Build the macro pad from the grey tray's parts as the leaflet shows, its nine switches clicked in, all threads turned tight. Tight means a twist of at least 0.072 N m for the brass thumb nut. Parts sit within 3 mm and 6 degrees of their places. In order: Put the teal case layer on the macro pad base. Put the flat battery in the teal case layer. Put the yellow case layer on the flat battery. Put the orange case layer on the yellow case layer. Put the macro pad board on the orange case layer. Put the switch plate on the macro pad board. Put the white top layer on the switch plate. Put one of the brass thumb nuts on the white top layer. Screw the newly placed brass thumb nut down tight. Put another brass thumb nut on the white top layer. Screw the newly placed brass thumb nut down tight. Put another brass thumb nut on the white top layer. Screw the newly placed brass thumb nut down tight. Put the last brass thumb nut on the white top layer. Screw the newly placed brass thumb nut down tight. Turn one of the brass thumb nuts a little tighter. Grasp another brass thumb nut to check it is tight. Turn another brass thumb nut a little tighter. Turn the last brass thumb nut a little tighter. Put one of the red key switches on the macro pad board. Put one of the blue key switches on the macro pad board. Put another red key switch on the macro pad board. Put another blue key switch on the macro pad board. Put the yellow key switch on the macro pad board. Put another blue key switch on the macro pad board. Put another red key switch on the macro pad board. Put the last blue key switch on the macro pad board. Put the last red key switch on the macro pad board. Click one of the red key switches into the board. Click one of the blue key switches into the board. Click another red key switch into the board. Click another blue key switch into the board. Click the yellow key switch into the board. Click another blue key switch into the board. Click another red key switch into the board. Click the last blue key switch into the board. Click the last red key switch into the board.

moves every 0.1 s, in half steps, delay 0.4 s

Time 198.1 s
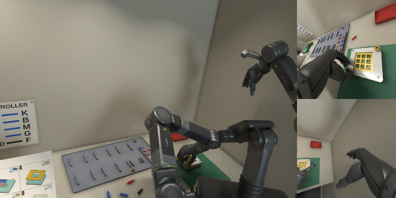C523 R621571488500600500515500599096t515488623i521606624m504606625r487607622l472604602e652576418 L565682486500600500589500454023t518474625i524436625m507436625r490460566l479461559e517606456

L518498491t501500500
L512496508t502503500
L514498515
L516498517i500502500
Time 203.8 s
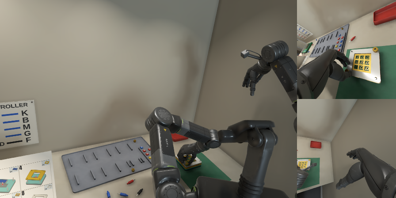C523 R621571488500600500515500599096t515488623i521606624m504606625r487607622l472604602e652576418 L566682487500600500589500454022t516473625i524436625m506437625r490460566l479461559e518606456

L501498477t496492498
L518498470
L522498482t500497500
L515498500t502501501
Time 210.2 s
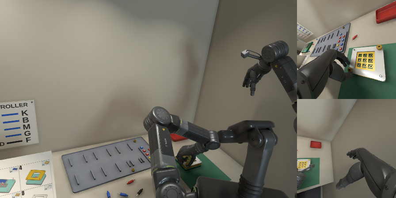C523 R621571488500600500515500599096t515488623i521606624m504606625r487607622l472604602e652577418 L564682484500600500589500454024t516475625i524436625m506436625r490460566l479461559e516606455

hold
Lt504499500
hold
Lt503500500
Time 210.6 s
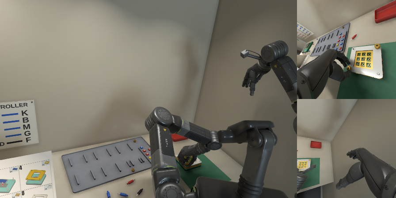C523 R621571488500600500515500599096t515488623i521606624m504606625r487607622l472604602e652577418 L566682484500600500589500454017t512468624i524436625m506436625r490460566l479461559e518606456

hold
Lt502500500
Lt501500500
Lt501501500
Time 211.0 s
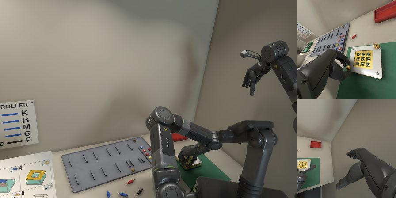C523 R621571488500600500515500599096t515488623i521606624m504606625r487607622l472604602e652577418 L567682484500600500589500454017t515468624i524436625m506436625r490460566l479461559e519605456

Lt500501500
Lt499501500
L500498487
L501498471
L503496471
L501496490
L506498506
L515498513i499503500
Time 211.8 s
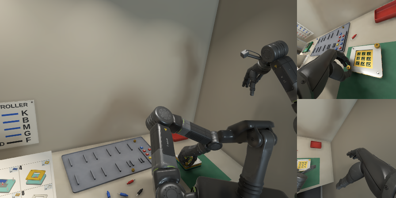C523 R621571488500600500515500599096t515488623i521606624m504606625r487607622l472604602e652577418 L567682483500600500589500454019t516470624i524436625m506436625r490460566l479461559e519605456

L518498516
L512498521i500504499
L506498521i500506499
L509496518i500503499
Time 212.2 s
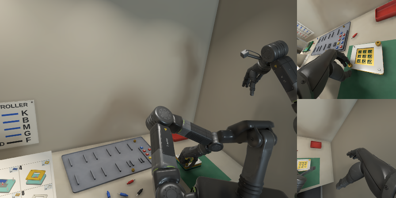C523 R620571488500600500515500599096t515488623i521606624m504606625r487607622l472604602e652577418 L567682482500600500589500454020t516470624i524434626m506436625r490460566l479461559e519605456

L500498513i500499500
L479498508m501503499
L466498502
L477496493m500501500
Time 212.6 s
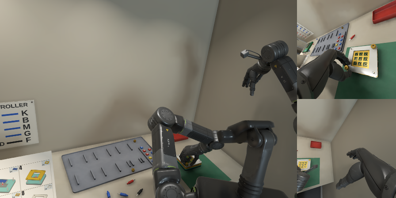C523 R620571488500600500515500599096t515488623i521606624m504606625r487607622l472604602e652577418 L569682486500600500589500455019t516470624i524438625m506434626r490460566l479461559e521606456

L490498484
L493498481t497498499m500499500
L489498482
L484498485t495496499
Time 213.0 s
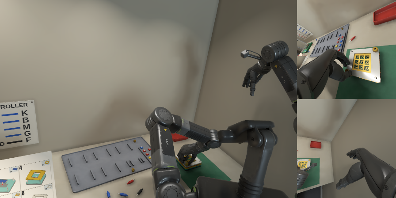C523 R621571488500600500515500599096t515488623i521606624m504606625r487607622l472604602e652577418 L566682487500600500589500454020t517472625i524436625m507437625r490460566l479461559e518607456

L493498481t496495499
L513498473t497494499e517492499
L522498475
L517498493t501500500
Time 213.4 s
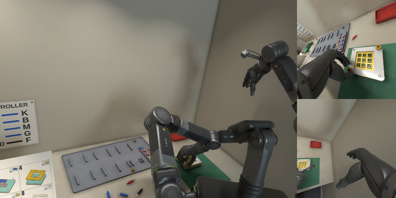C523 R621571488500600500515500599096t515488623i521606624m504606625r487607622l472604602e652577418 L565682484500600500589500454023t516474625i524436625m507436625r490460566l479461559e516606456

L512498508
L517498514t502501500
L518498516
L511498520i500504499
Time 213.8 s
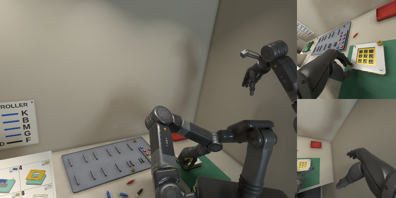C523 R620571488500600500515500599096t515488623i521606624m504606625r487607622l472604602e652576418 L566682480500600500589500454018t513469624i524436625m507436625r490460566l479461559e518605455

L506496521
L509496518m500502500
L500498513i500500501
L479498508i500499500m500504499
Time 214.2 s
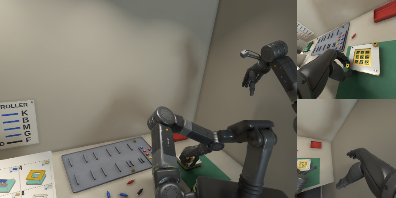C523 R620571488500600500515500599096t515488623i521606624m504606625r487607622l472604602e652576418 L569682484500600500589500455021t515470624i524434626m507435625r490460566l479461559e521606456

L466498502
L475498492m500501500
L490498484m500499500
L493498481t498498500
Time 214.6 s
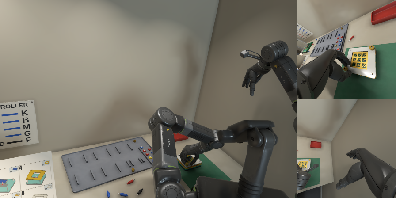C523 R621571488500600500515500599096t515488623i521606624m504606625r487607622l472604602e652576418 L569682487500600500589500454019t515470624i524437626m507435626r490460566l479461559e521606456

L489498482t496497500
L484498485
L493498481t496495499
L513498473t497493498e513490498
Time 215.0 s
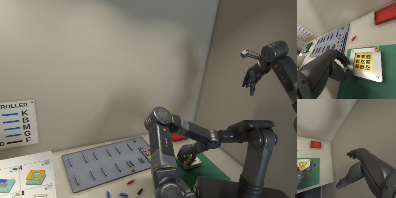C523 R621571488500600500515500599096t515488623i521606624m504606625r487607622l472604602e652576418 L566682486500600500589500454021t518472625i524436625m507437625r490460566l479461559e517606456

L522498475e525496501
L517498493t501500500e518498501
L512498508
L517498514t502502501i500501500
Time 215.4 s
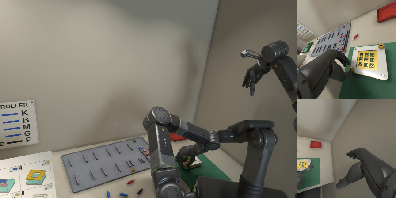C523 R620571488500600500515500599096t515488623i521606624m504606625r487607622l472604602e652576418 L564682483500600500589500454020t514471625i524436625m507436625r490460566l479461559e515606455

L518498516i500502500
L511498520i499504500
L506498521
L509498518i500502500m500502500
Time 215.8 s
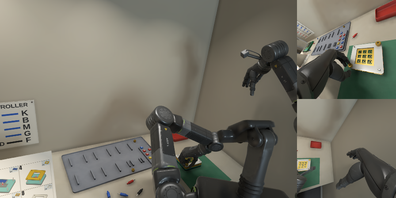C523 R620571488500600500515500599096t515488623i521606624m504606625r487607622l472604602e652576418 L567682482500600500589500455019t514469624i524434625m507436625r490460566l479461559e519605455

L500498513i501500500
L479498508i500499500m500503500
L467498505i500499500m500503499
L475498501
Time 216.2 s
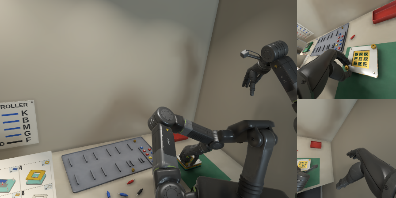C523 R620571488500600500515500599096t515488623i521606624m504606625r487607622l472604602e652576418 L569682486500600500589500455020t515470625i523437626m506434626r490460566l479461559e521606456

Lm500500499
Lm500499500
Lt498496499
hold
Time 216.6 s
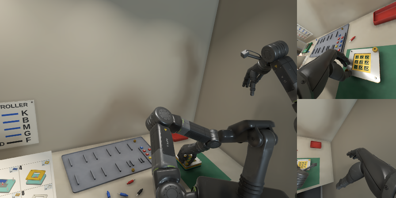C523 R621571488500600500515500599096t515488623i521606624m504606625r487607622l472604602e652576418 L566682488500600500589500454020t516472625i524436626m506437625r490460566l479461559e518606456

L498498493t498495499
L498498487
L495498482t497494498
L491498481
L484498483t495494498
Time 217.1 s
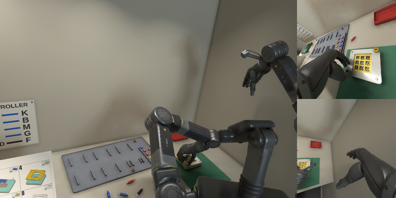C523 R621571488500600500515500599096t515488623i521606624m504606625r487607622l472604602e652576418 L565682488500600500589500454022t516473625i524436626m506436625r490460566l479461559e517606456

L486498483t495493498
L501498477
L519498472t499493499
L522498484t501499500
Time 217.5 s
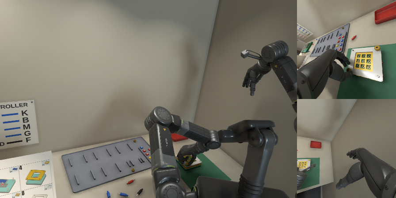C523 R621571488500600500515500599096t515488623i521606624m504606625r487607622l472604602e652576418 L565682485500600500589500454022t517473625i524436626m506436625r490460566l479461559e517606456

L515498500t502503501
L513496512t502504501
L517496514t502503501
L516498517i500503499e518500501
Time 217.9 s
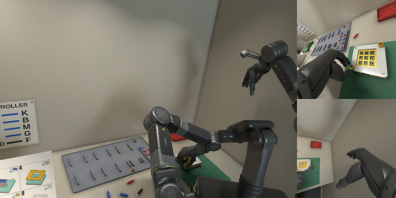C523 R620571488500600500515500599096t515488623i521606624m504606625r487607622l472604602e652576418 L565682481500600500589500454015t512466623i524436626m506436625r490460566l479461559e517606455

L508498521
L509498519i499504499
L508498515i500501500
L491498510m500503499
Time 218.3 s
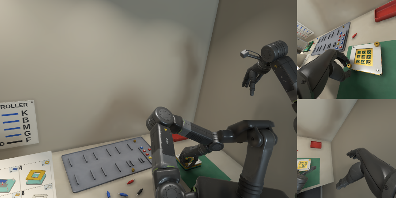C523 R620571488500600500515500599096t515488623i521606624m504606625r487607622l472604602e652576418 L568682483500600500589500455020t514469624i524433626m506436625r490460566l479461559e520606456

L469498505i500499500m500504499
L470498497
L483498488m500501500
L493498483m500499500
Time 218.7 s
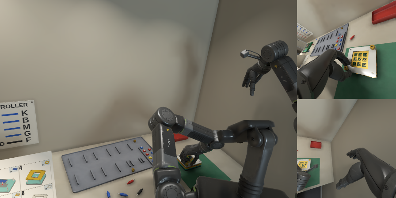C523 R620571488500600500515500599096t515488623i521606624m504606625r487607622l472604602e652576418 L570682486500600500589500454020t515470624i524437625m506434626r490460566l479461559e522606456

L491498482t497498499
L486498483t495497499
L486498483
L501498475t494494499
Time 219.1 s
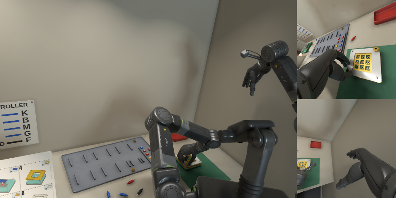C523 R621571488500600500515500599096t515488623i521606624m504606625r487607622l472604602e652576418 L566682487500600500589500454020t518472625i524436625m506437625r490460566l479461559e517606456

L520498470t496493498
L522498482t500498499
L514498502t502501500
L512498514
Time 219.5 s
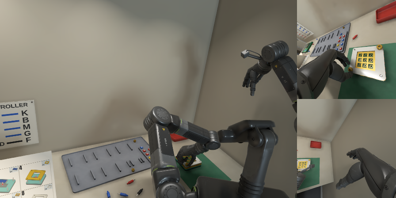C523 R621571488500600500515500599096t515488623i521606624m504606625r487607622l472604602e652576418 L564682484500600500589500454023t516474625i524436625m506436625r490460566l479461559e516606455

L518498516e521496500
L514498517t501501501i500503500e516498501
L509496519i500505499
L507496519
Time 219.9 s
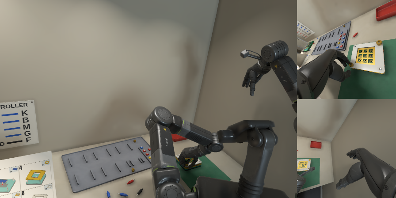C523 R620571488500600500515500599096t515488623i521606624m504606625r487607622l472604602e652576418 L567682481500600500589500455018t513469623i524434626m506436625r490460566l479461559e518606456

L510498516i500501500
L496500499m500503500
L480498483i500499501
L479496481i500499500m500504499
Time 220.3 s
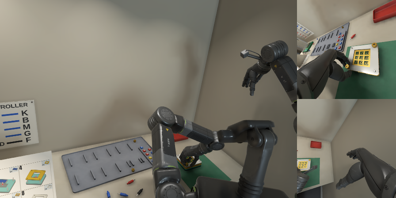C523 R620571488500600500515500599096t515488623i521606624m504606625r487607622l472604602e652576418 L569682484500600499589500455020t515470624i524436626m506435625r490460566l479461559e521606456

hold
Lm500500499
Lm500499500
hold
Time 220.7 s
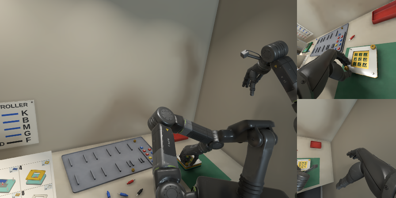C523 R621571488500600500515500599096t515488623i521606624m504606625r487607622l472604602e652576418 L568682485500600500589500454019t515470625i524437626m506435626r490460566l479461559e520606456

hold
hold
hold
hold
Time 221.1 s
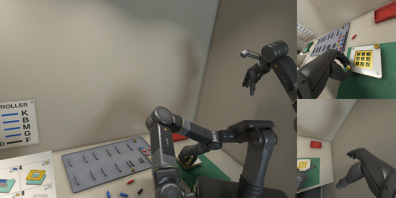C523 R621571488500600500515500599096t515488623i521606624m504606625r487607622l472604602e652576418 L567682484500600500589500454019t515470625i524436625m506437625r490460566l479461559e519606456

hold
L503500499502500501500t500494500i500505500m500504500
L503502497501500503500
L501502496501500503500t500494500i500505500m500505500
Lt500496500m500505500
Lt500495498i499503499m500501499
Lt501490496i499506498m500502498r500500497l500500498
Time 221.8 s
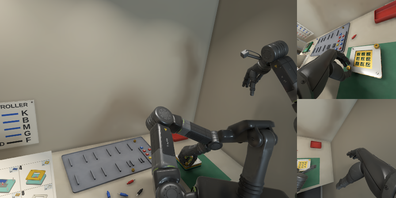C523 R621571488500600500515500599096t515488623i521606624m504606625r487607622l472604602e652576418 L567682484500600500589500454017t515469625i524437626m506437625r490460566l479461559e519606456

Lt501486495i498507497m500504497
Lr500500497l501500497
Li498507498r500500497
Ll501499498
Lt502486495i499508497m499505498r500500497l500500498
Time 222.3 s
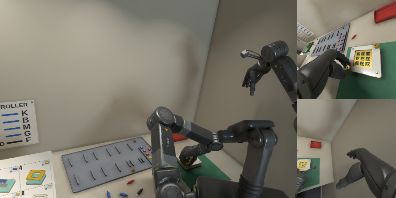C523 R621571488500600500515500599096t515488623i521606624m504606625r487607622l472604602e652576418 L567682484499600501589501454009t515465624i524441626m506441625r490460565l479461559e520606456

Lt502484494i499509497m499506498r500500497l500500498
Lt502482493i498510496m499507497l500500498
Lr500499497l500499498
Ll500499498
hold
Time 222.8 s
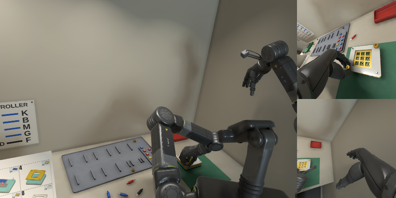C523 R621571488500600500515500599096t515488623i521606624m504606625r487607622l472604602e652576418 L567682484499600501589502454007t515464624i524441625m506442624r490460560l479460555e520606456

L499498497500510500500
L499498497500530500500r499499499l500499499
L497498497500556500500
L497498497500584500500e440484484
L496498499500600500500
L496498499500608500500t499482493i499511496m500504498r500499500
